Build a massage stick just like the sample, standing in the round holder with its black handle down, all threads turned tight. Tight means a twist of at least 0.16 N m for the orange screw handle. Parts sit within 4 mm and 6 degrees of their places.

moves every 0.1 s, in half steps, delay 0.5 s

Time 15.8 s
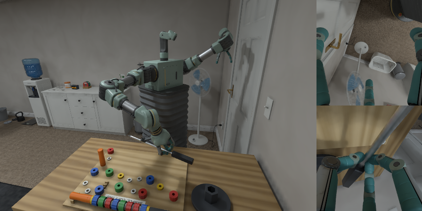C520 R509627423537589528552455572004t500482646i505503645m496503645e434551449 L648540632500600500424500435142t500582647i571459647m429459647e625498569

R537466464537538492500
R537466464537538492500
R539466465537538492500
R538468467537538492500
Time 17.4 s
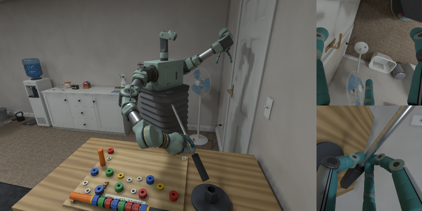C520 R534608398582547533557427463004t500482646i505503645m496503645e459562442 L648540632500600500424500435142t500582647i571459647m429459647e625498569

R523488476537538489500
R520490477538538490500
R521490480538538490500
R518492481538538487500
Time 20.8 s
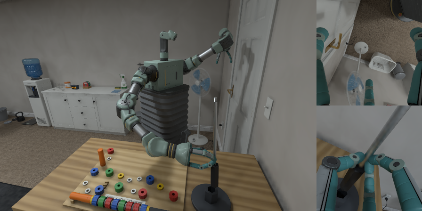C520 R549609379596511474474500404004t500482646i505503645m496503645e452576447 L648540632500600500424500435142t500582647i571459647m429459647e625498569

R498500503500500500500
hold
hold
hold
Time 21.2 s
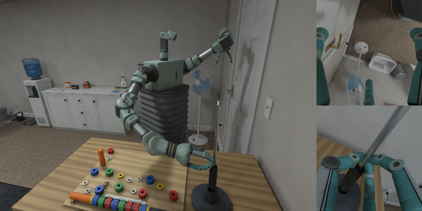C520 R549612379594516470470501405004t500482646i505503645m496503645e452576447 L648540632500600500424500435142t500582647i571459647m429459647e625498569

R501498503
R502500504499500502500
R502502504
R501504503
R501506503499498502500
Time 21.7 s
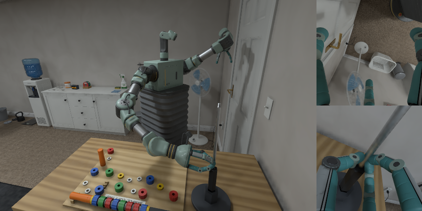C520 R549613379594517470469501405004t500482646i505503645m496503645e452576447 L648540632500600500424500435142t500582647i571459647m429459647e625498569

R499508502
R498510503
R498510503500500500500
hold
hold
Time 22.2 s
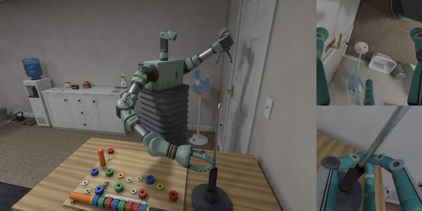C520 R549614379594517470470501405004t500482646i505503645m496503645e452576447 L648540632500600500424500435142t500582647i571459647m429459647e625498569

hold
hold
R501510503
R501526503
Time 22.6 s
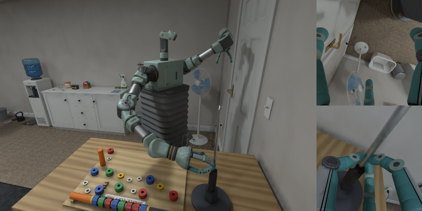C520 R549616379594518471470500405004t500482646i505503645m496503645e453577447 L648540632500600500424500435142t500582647i571459647m429459647e625498569

R500540504
R498546503
R498542503
R498536503
R498526503
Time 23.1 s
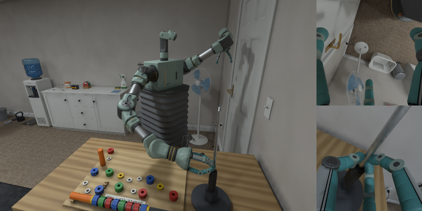C520 R549617379594518471470500405004t500482646i505503645m496503645e454578447 L648540632500600500424500435142t500582647i571459647m429459647e625498569

R500518504t500518490i479488483m521488483
Rt500506497i492495495m508496495
Rt500499500i501500500m499500500
Rt500498500i502501500m498501500
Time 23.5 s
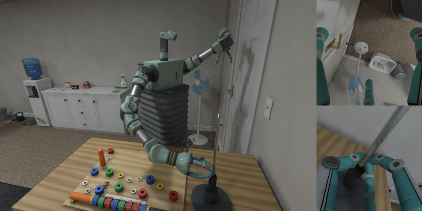C520 R549624379594518471470500405004t500482646i505503645m496503645e457582448 L648540632500600500424500435142t500582647i571459647m429459647e625498569

Rt500498500i502501500m498501500
Rt500496500i503502500m497502500
Rt500493500i511506500m489507500
Rt500496500i512507501m489507501
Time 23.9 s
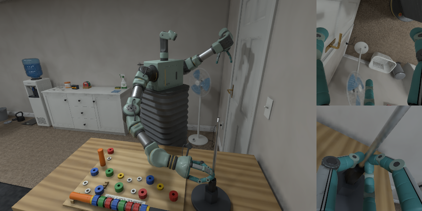C520 R549628379594518471470500405005t500481646i506503645m495503645e460585449 L648540632500600500424500435142t500582647i571459647m429459647e625498569

Rt500500501i509505501m491505501
Rt500503501
Rt500503500
hold
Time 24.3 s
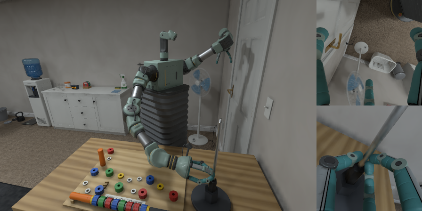C520 R549628379594518471470500405013t500477646i509505645m491505646e460585449 L648540632500600500424500435142t500582647i571459647m429459647e625498569

hold
hold
hold
hold
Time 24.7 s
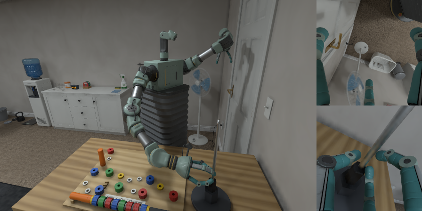C520 R550628379594518471470500405030t500475647i519511646m481511646e460585449 L648540632500600500424500435142t500582647i571459647m429459647e625498569

R496496502
hold
hold
hold
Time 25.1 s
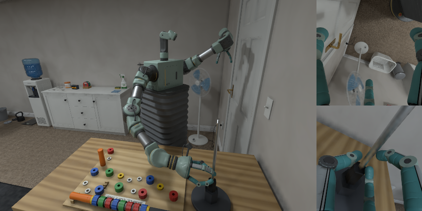C520 R550628379594518471470500405029t500477646i519511646m481511647e460585449 L648540632500600500424500435142t500582647i571459647m429459647e625498569

R499494502
hold
R499492502
R495490504
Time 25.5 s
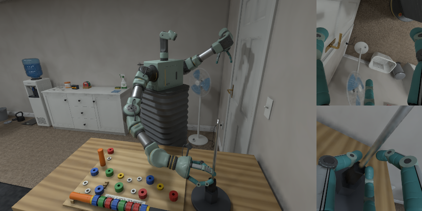C520 R549628379594518471470500405029t500477646i520511646m481511647e459585449 L648540632500600500424500435142t500582647i571459647m429459647e625498569

R489490507
R475488511
R459486515
R437476521496498502500
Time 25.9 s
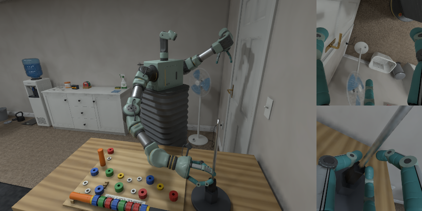C520 R549628379594518471470500405029t500477646i520511646m481511647e459584449 L648540632500600500424500435142t500582647i571459647m429459647e625498569

R421468528493494505500
R421468528485484510500
R434476526476476514500
R449488524468470519500
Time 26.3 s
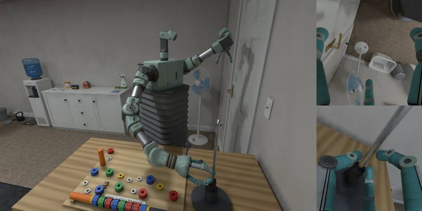C520 R547627379594518471470500405029t500477646i520511646m481511647e456583449 L648540632500600500424500435142t500582647i571459647m429459647e625498569

R460496521466468519500
R464498518466466519500
R464500518466464519500
R461498519464464518500
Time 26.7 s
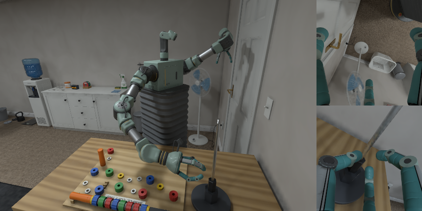C520 R536623383594520473474495404029t500477646i520511646m481511647e444578450 L648540632500600500424500435142t500582647i571459647m429459647e625498569

R460498521464464518500
R457498522465464517500
R456500523465464517500
R455502522466464515500
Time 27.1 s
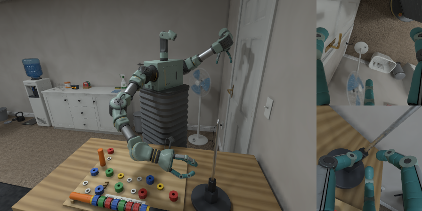C520 R531623386596525484489478403029t500477646i520511646m481511647e443575450 L648540632500600500424500435142t500582647i571459647m429459647e625498569

R454502524466464515500
R452502523466462515500
R449502524466462515500
R447504523466462515500
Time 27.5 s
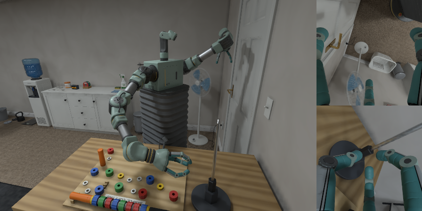C520 R525623389595532497510460409029t500477646i520511646m481511647e443573449 L648540632500600500424500435142t500582647i571459647m429459647e625498569

R446504522466464515500
R444506521465464517500
R444506521463464516500
R444506521463464516500
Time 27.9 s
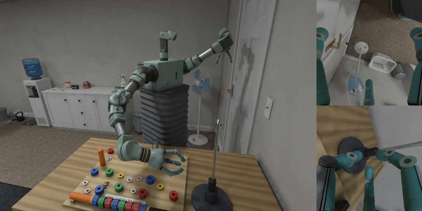C520 R518624392591540508531446422029t500477646i520511646m481511647e442570448 L648540632500600500424500435142t500582647i571459647m429459647e625498569

R441508521463464516500
R441506519465464517500
R438508519465464517500
R436508518465464517500
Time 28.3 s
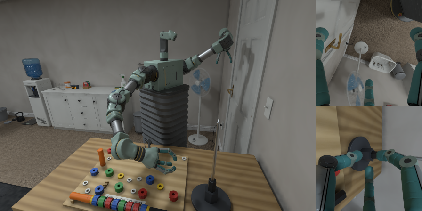C520 R509626395585550517549437440029t500477646i520511646m481511647e441568448 L648540632500600500424500435142t500582647i571459647m429459647e625498569

R436506518465464517500
R436506518465464517500
R435504520466462515500
R433504519466462515500
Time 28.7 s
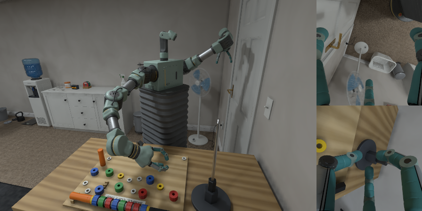C520 R500627398577561522564432465029t500477646i520511646m481511647e438565449 L648540632500600500424500435142t500582647i571459647m429459647e625498569

R432504521466462515500
R434502522468462516500
R433502524468462516500
R431500523469460517500
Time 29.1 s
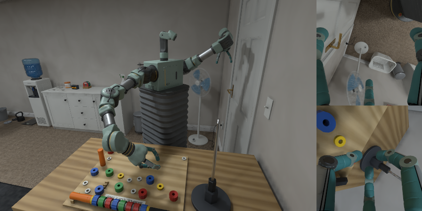C520 R490629401566571523574434491029t500477646i520511646m481511647e433561450 L648540632500600500424500435142t500582647i571459647m429459647e625498569

R430500524469460517500
R430498524471460518500
R429496526471460518500
R428496528473458519500
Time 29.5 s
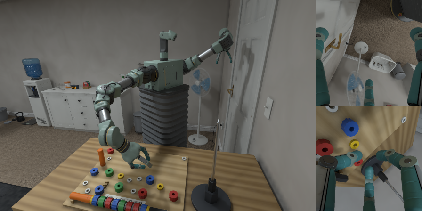C520 R479631403556580521579441518029t500477646i520511646m481511647e426558453 L648540632500600500424500435142t500582647i571459647m429459647e625498569

R428494528475458520500
R430494529477456519500
R429492531477456519500
R427490529479456520500
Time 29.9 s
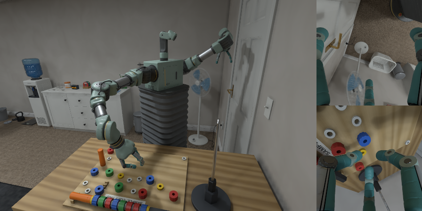C520 R468632407544588518577453543029t500477646i520511646m481511647e419554458 L648540632500600500424500435142t500582647i571459647m429459647e625498569

R426490531479456520500
R426488531481456521500
R428488532482456522500
R428486532484456523500
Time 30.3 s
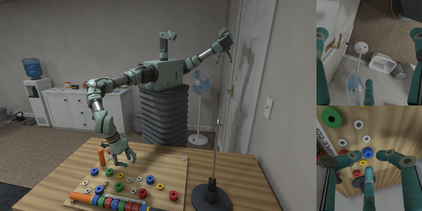C520 R457632410531594513569468565029t500477646i520511646m481511647e412552463 L648540632500600500424500435142t500582647i571459647m429459647e625498569

R428486532485456521500
R437486528486462520500
R449488524491468516500e476494530
R468492516494480510500e484498519
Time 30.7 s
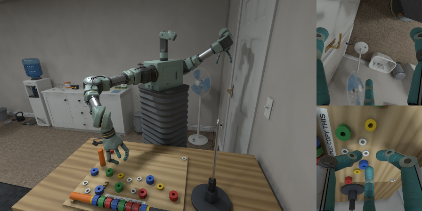C520 R444631415516598508551485585029t500477646i520511646m481511647e404549471 L648540632500600500424500435142t500582647i571459647m429459647e625498569

Re493504508
hold
hold
hold
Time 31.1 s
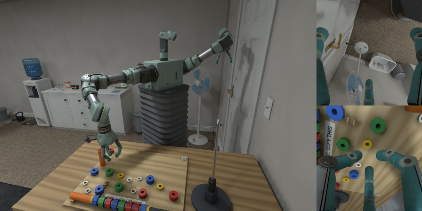C520 R433629419504600502532497595029t500477646i520511646m481511647e399546478 L648540632500600500424500435142t500582647i571459647m429459647e625498569

R501496503
hold
hold
R502496504
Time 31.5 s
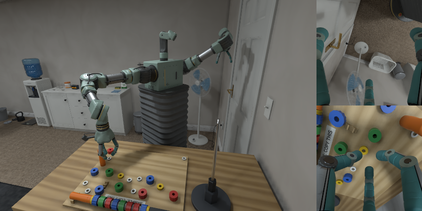C520 R429629420500600500526500597029t500477646i520511646m481511647e398546479 L648540632500600500424500435142t500582647i571459647m429459647e625498569

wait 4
L500498504
L498496508502500501500
L494490515506500501500
L487482522514502504500
L482472531520502505500e508516491
L476462537527504509500e510522490
L469450542533504510500e513526489
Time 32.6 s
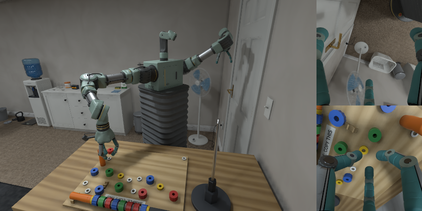C520 R430629420500600500526500597029t500477646i520511646m481511647e398546479 L648540632500600500424500435142t500582647i571459647m429459647e625498569

L462438545540504514500e513530486
L455424546546504517500e514534487
L448410542551504520500e515538486
L440394535557502526500e516542484
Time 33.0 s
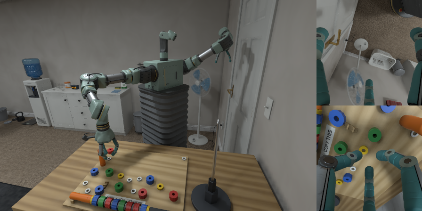C520 R430628421500600500526500597029t500477646i520511646m481511647e398546479 L646537635498600507423503436142t500582647i571459647m429459647e626500568

L434380522561500531500e517546482
L430366505565498535500e519552483
L426354485567496539500e518556481
L423344458570494543500e519560483
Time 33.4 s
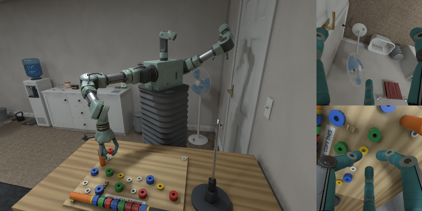C520 R430629420500600500526500597029t500477646i520511646m481511647e398546479 L641529641493597525422510439142t500582647i571459647m429459647e627503567

L423340430571490546500e517564480
L421340396572484547500e517568482
L418348374569476545500e515562486
L408360363563468532500e512542495
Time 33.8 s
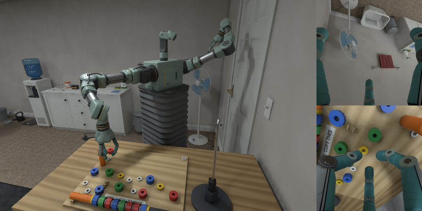C520 R430628420500600500526500597029t500477646i520511646m481511647e398546479 L631511646480582553419517444142t500582647i571459647m429459647e630509565

L397376366553464517500e510516510
L383396379545464503500e506492517
L375416385537464492500e503476523
L373436389533466487500e502472524
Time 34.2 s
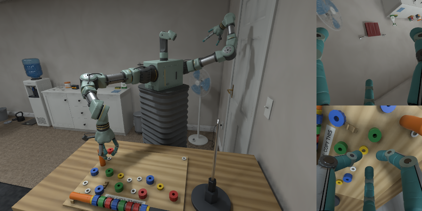C520 R430629420500600500526500597029t500477646i520511646m481511647e398546479 L619486638462550578417519447142t500582647i571459647m429459647e632518562

L376454386532464484500e503472527
L386472381530464485500e503474527
L397486378528464484500e503478527
L407500377528464484500e502476524
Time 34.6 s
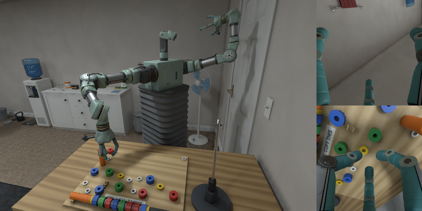C520 R430629420500600500526499597029t500477646i520511646m481511647e398546479 L603465616444519581424526441142t500582647i571459647m429459647e634522562

L420510379525466485500e500476523
L431522384522466485500e502480524
L443530388520468486500e500482523
L455536395520468486500e502484524
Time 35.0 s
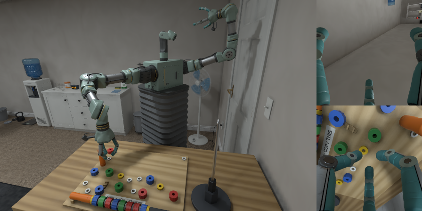C520 R430629421500600500526500597029t500477646i520511646m481511647e398546479 L583456598431510572438542434142t500582647i571459647m429459647e634518566

L464540403519470488500e502486520
L475542412516472488500e502488520
L482542420513474489500e502490517
L489542431513478489500e501492514
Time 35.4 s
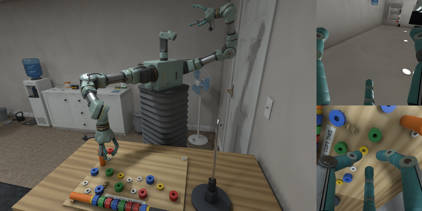C520 R430629420500600500526500597029t500477646i520511646m481511647e398546479 L569456577420507560454556431142t500582647i571459647m429459647e634514570

L492538442510480490500e500492512
L496534451509484492500e499492509
L499528462507486492500e500494507
L500524472505490496500e500496507
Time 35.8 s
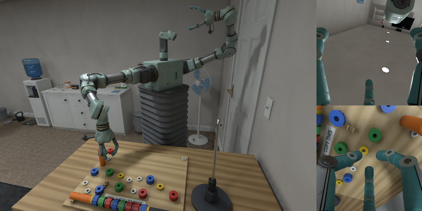C520 R430628420500600500526500597029t500477646i520511646m481511647e398546479 L562462560412507547469566432142t500582647i571459647m429459647e635512573

L501516482504492498500
L501510491
hold
hold
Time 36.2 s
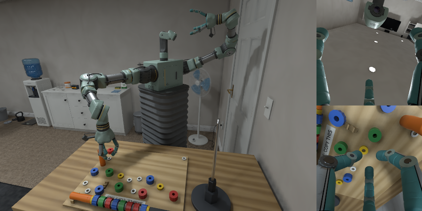C520 R430629420500600500526500597029t500477646i520511646m481511647e398546479 L561470548407510537481572434142t500582647i571459647m429459647e635510576

hold
hold
hold
L500498507
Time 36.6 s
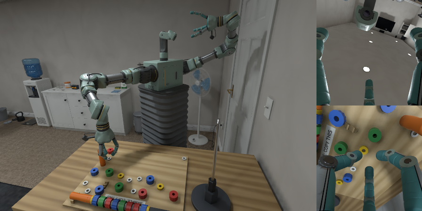C520 R430629420500600500526499597029t500477646i520511646m481511647e398546479 L561472545406510533485574435142t500582647i571459647m429459647e635510577

L501496510
hold
hold
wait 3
L492504486494494503500
